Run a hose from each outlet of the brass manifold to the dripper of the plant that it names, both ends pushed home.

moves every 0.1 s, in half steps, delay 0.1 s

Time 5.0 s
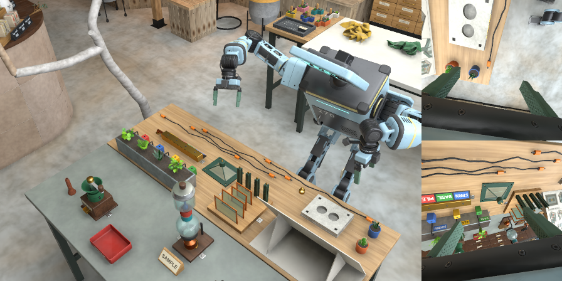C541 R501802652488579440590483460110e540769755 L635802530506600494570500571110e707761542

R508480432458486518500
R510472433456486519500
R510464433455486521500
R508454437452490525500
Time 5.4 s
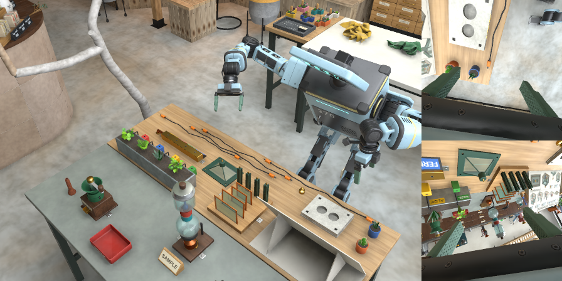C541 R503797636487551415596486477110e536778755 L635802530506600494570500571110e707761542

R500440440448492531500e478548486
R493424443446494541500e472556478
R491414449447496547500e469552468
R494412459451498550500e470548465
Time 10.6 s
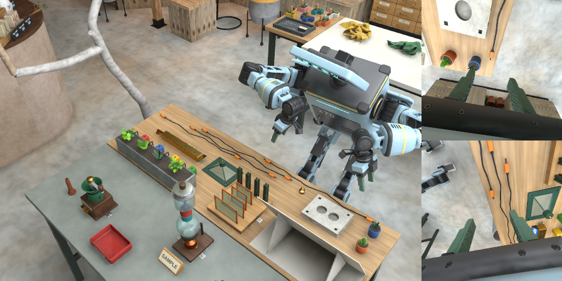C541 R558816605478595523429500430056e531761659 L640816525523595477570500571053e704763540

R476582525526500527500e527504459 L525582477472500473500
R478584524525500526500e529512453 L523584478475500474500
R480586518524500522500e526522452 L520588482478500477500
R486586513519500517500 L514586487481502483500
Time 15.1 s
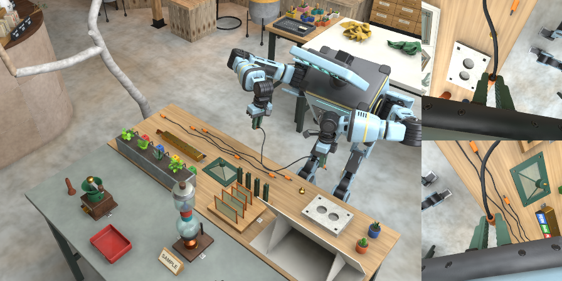C541 R534812622489599494412487454014e519764697 L598812558496600492555509583014e676759542

R453488494472508487500 L403488537517494527500
R455488493471510485500 L403488537517494527500
R454488491472510487500 L403490533517494527500
R455492488474508488500 L406494526516494525500
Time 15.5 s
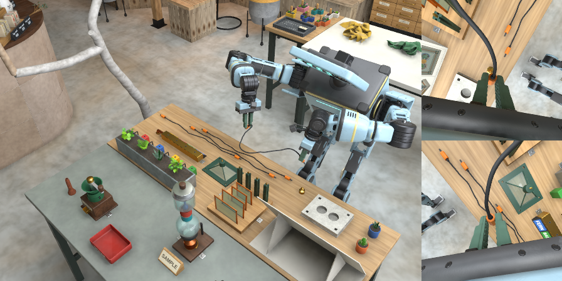C541 R524810620498596473408488463014e516772709 L577810566476597504549508587014e665762544

R461496487477508489500 L422496517512494521500e463512511
R472498491483506492500 L445498510509496515500
R485498496 L469498506504498509500
R495498498497500499500 L489500501
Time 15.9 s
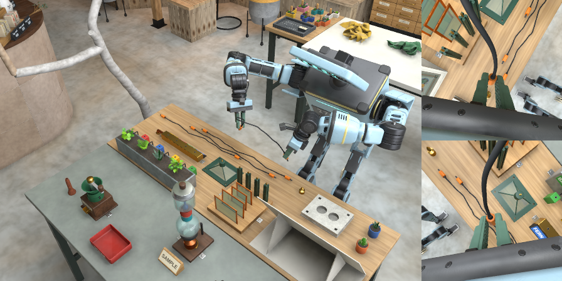C541 R516809618503591460405489469014e516777715 L562809569463592512545507589014e657765546

L497500499501500502500
hold
hold
hold
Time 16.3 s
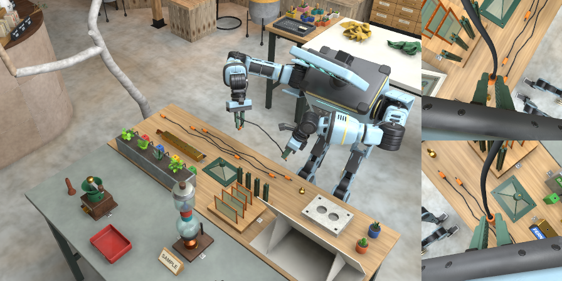C541 R516809618503591459405489469014e516777715 L561809569462592512544507589014e657766546

hold
hold
hold
B500498500
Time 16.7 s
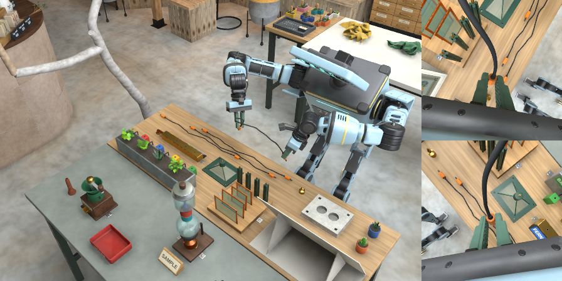C541 R516809618503591459405489469014e516777715 L561809569462592512545507589014e657766546

B500495500
B501491501
R498500501 B501488501
B501486501
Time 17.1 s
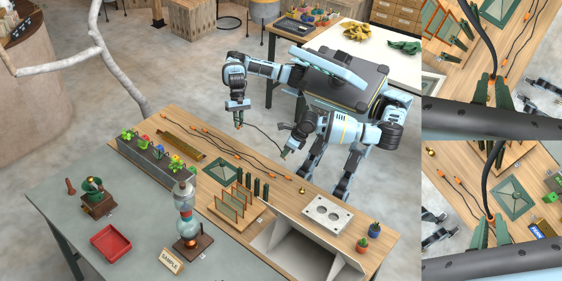C541 R514809619503591459405489469014e515777716 L560809570462592512544507589014e655766547

L500500500 B502483501
B502480501
B502478501
B502475501
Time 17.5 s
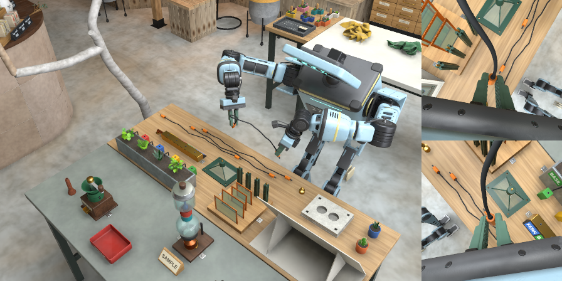C541 R508809623503591459406489469014e509777720 L554809574462592512544507589014e650766551

B502473501
B502471502
B503469502
B503467502
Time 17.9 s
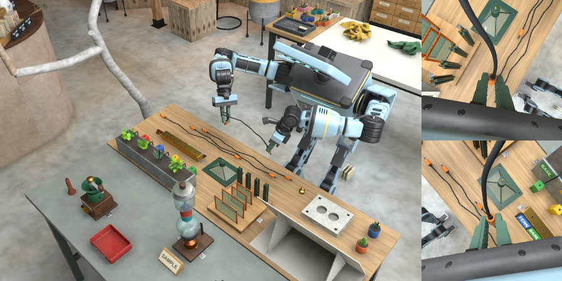C541 R498809630503591459406489469014e499777726 L545809581462592512544507590014e641766558

B503465502
B503464502
B503463502
B504462502
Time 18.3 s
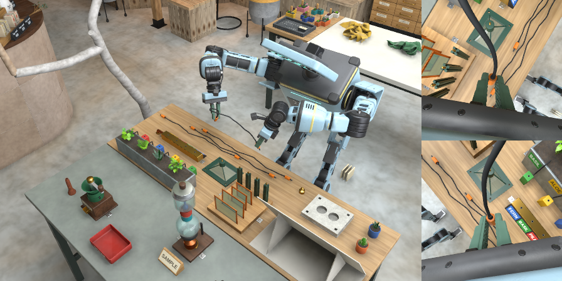C541 R488809637503591459406489468014e487777734 L534809588462592511543507590014e630766567

B504461502
B504460502
B503460502
B503460502
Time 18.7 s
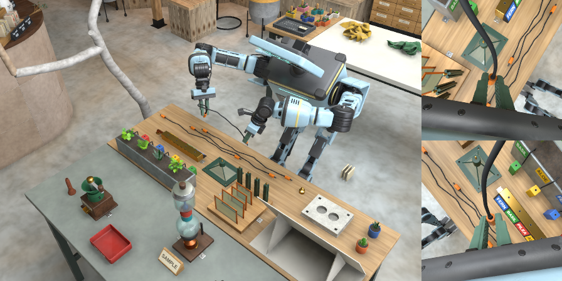C541 R473809646504591459406489467014e473777743 L519809598462592511543507590014e617766576

B503460503
B504460503
B504460502
B503461502
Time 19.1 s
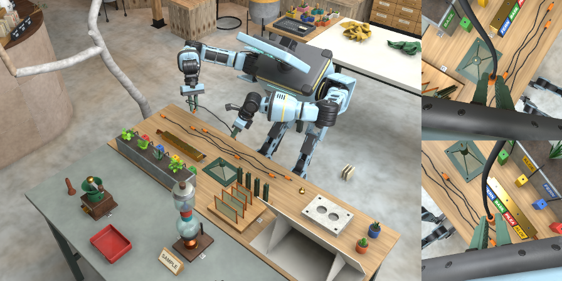C541 R459809655504591459406489467014e458777751 L506809607462592511542507591014e604766586

B503462502
B503463502
B503465502
B503467502
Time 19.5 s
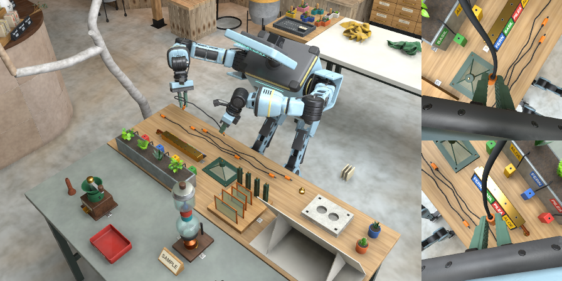C541 R446809664504591459406489466014e445777760 L493809616462592511541507591014e591766596

B503468502
B503470502
B502472501
B502474501
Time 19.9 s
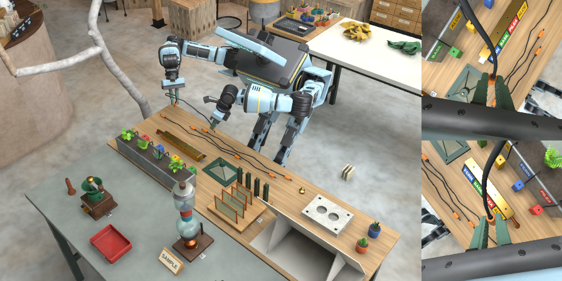C541 R435809671505591459407489466014e433777767 L483809623462592510541507591014e580766603

B502477501
B502480501
B502482501
B501484501
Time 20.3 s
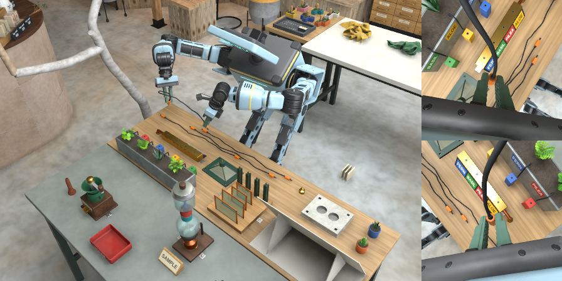C541 R427809676505591459407489465014e424777772 L475809628462592510541507591014e572766609

B501487501
B501491501
B501494500
B500497500
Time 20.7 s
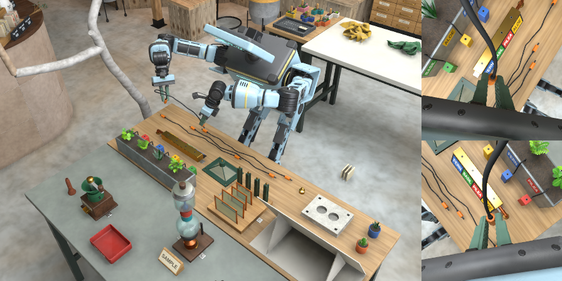C541 R423809678505591459407489465014e419777775 L471809631462592510540507591014e567766612

hold
hold
hold
hold
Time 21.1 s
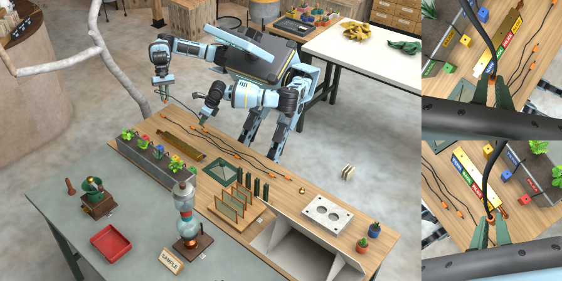C541 R423809678505591459407489465014e419777775 L471809631462592510540507591014e567766613

hold
hold
R502516499491504495500 L482512486504498509500
R503534496482506491500 L460526472510496517500
R502550495475510485500 L442542461516494524500
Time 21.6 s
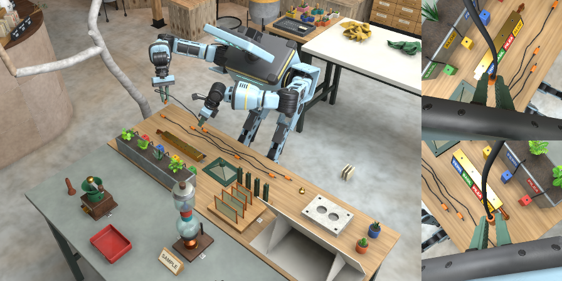C541 R423811678506589456406490467014e419778776 L468811629458590512539507592014e567767612

R502558495470512483500 L433546456516494530500
R504564494467512482500 L432552455517492532500
R506568493470510483500 L436558457516492530500
R504576489476508487500 L447568472515494526500
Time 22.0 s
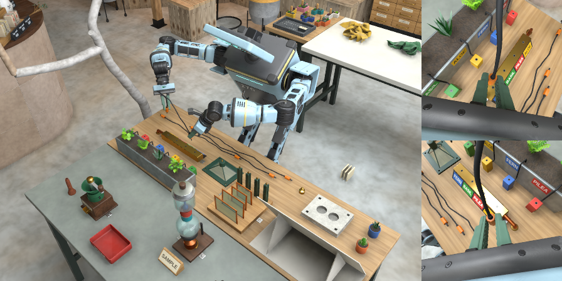C541 R424824677512577437403496477014e420787787 L455821620440578519534503594014e565781609

R502580486480508490500 L462576485509496520500
R502568486486504493500 L477564498507496514500
R502548490492502497500 L486546502504498509500
R502524495 L495524503
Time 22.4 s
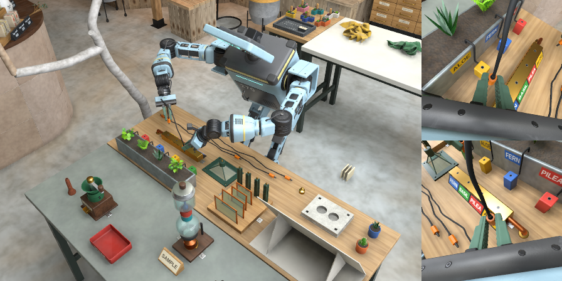C541 R424839674513567427402499481014e421794791 L447835617430567522530500595014e563796609

hold
hold
hold
R500500500
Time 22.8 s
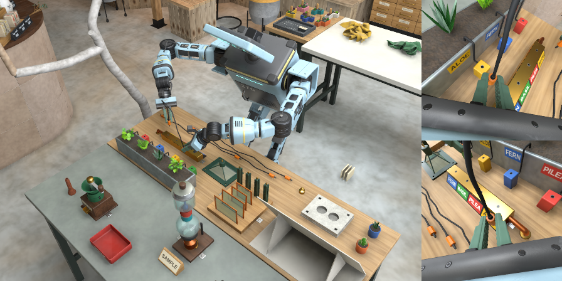C541 R425841674513567427402499482014e421795790 L447837617429567522530500595014e562798609

hold
hold
R496502478499500498500e492494479 L479502497
R493506452498500496500e485490454 L455504493
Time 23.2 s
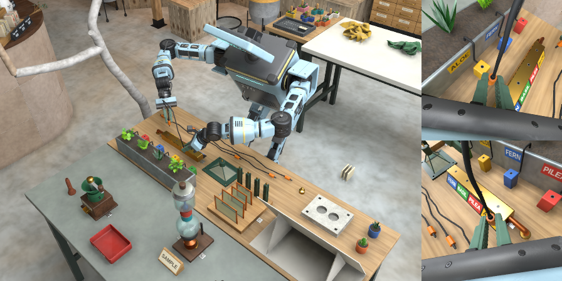C541 R425841673513567427402500482014e421795790 L447837617429567522530500595014e562798609

R490510445e484496443 L447508492
R491510453499500498500 L455508493
R494510469 L470504497
R497512484 L484506499
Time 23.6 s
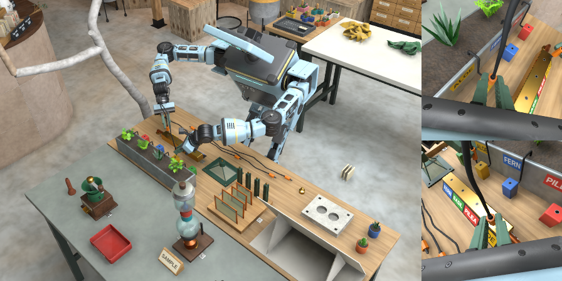C541 R423843663515566426402501481014e418794780 L436839615429567523531500595014e552800615

R499512494 L495508498
R500512500 L499510498501500502500
R501514502 L500512500
R500514500 L500514500500500500500
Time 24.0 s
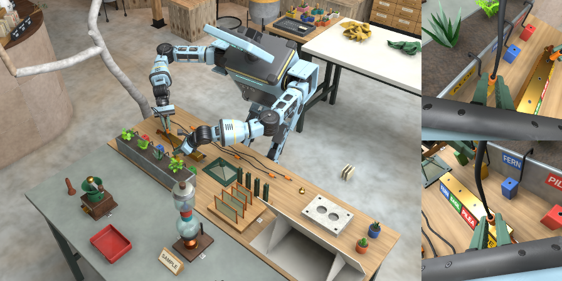C541 R423845662515566426402501482014e417795778 L435840615429567523531500595014e550802617

R500514500 L500514500499500498500
R499518503503500501500 L501516502498500496500
L501516502
hold
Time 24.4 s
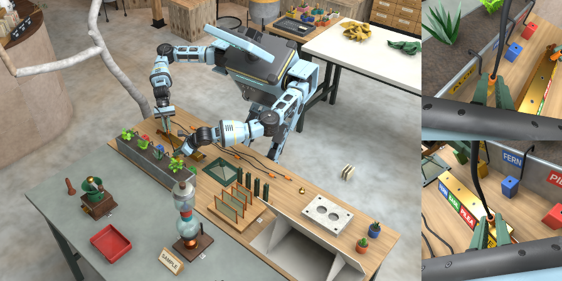C541 R423847661514565426402501482014e417796778 L435842615429567522530501595014e549803617

hold
hold
hold
R499524503506502499500 L503526501500500496500
R499536503 L504538498499500494500
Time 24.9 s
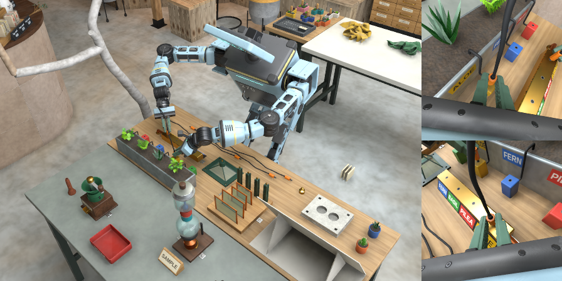C541 R423848661514566426402501482014e417796777 L435842615429567522530501595014e550803617

R498544505509500500500 L504546498500500491500
R498552505513498500500 L504552500499502487500
R498558505 L504558500498502486500
R498558505515500499500 L506564499
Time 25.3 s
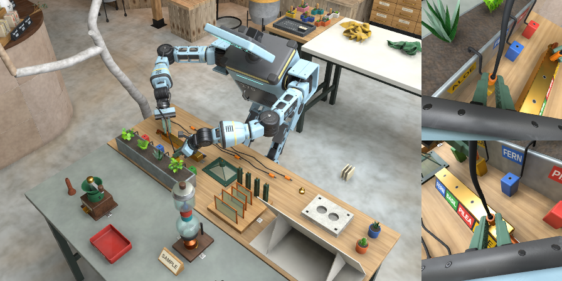C541 R423849661514566426402500482014e417797777 L435844614428566521530502595014e549804618

R498560505
R498556505514500498500 L504554500
R498540505510500498500 L504538498501502488500
R499522503507500497500 L502520499501502493500
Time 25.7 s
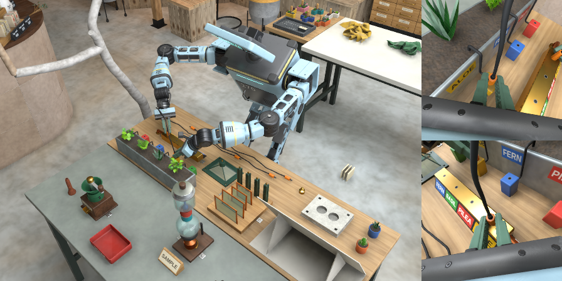C541 R423849661513565426402500482014e417797777 L435844614428566521530502595014e549805618

R501510502503500496500 L500508500503502496500
R501502502501500497500 L500498500502500499500
R500500500 L500496500
hold
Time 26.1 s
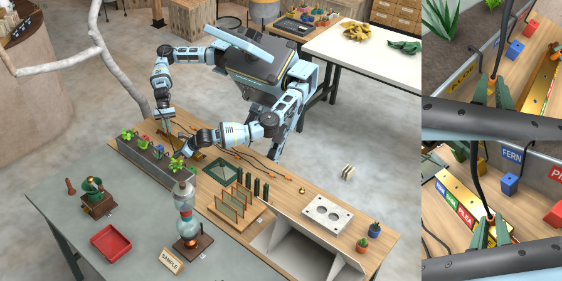C541 R423849661514565426402501482014e417797778 L435844614428566522530500595014e550805617

hold
R500500500499500498514 L500498500500500500514
L500500500
hold
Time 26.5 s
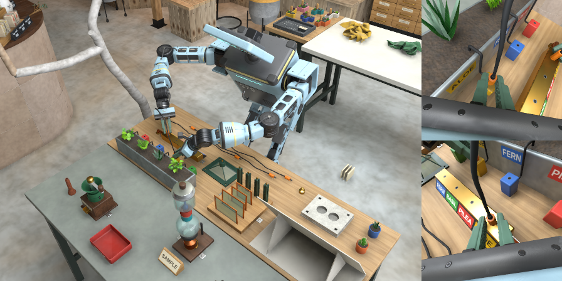C541 R423849661514565426402501482027e417797778 L435844614429566522530500595021e550804617

R500498504 L504502500
R496484520504498503500 L521486492498502496500e516480486
R494466538509496505500 L540468486497502493500
R498452547514496507500 L561454480492502488500
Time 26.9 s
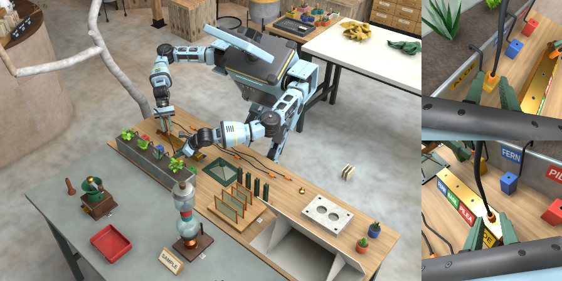C541 R422848663514566426402501482028e418796779 L437843614429567522531501595028e551803616

R506450546518494509500e507470528 L578454479490504483500
R517456532524492513500 L590458475487506477500
R525462519528490513500 L595468475485508472500
R532466511531490514500 L596474474484508470500
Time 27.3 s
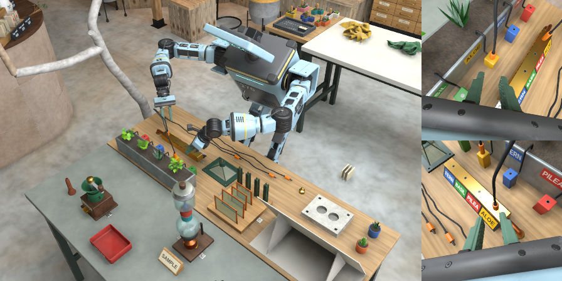C541 R424837672512578438403496476028e419791784 L455832609440578518534504594028e562792609

R531466510532490516500 L597472476482510471500
R533468509530490517500 L599474475481510469500
R533468509530490517500 L599474475481508469500
R533468509532492516500 L599472475483508468500
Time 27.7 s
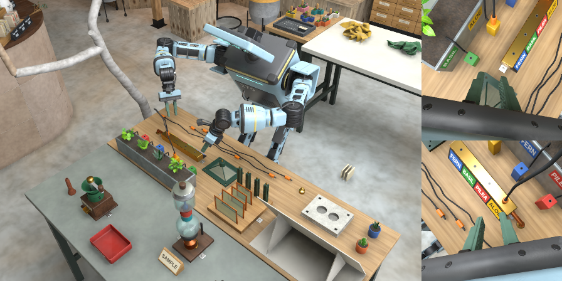C541 R431830675506590457406491468028e418784776 L476827604459591510541508591028e573781606

R533468509532492516500 L599474475483508468500e542454500
R533476509532490516500e508452441 L599482475481508469500
R531488510532490516500 L597492476481508469500
R530506508532490516500 L595506477481508469500
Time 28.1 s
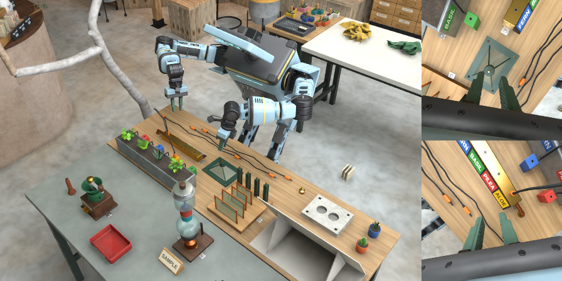C541 R438823677497598480410488459028e418775764 L497822600480598499548511587028e583772606

R530522508532490516500 L593522476482510466500
R529528506533490518500 L591528477482510466500
R530530508535488517500 L591530477481508469500
R530532508535488517500 L594530478481508469500
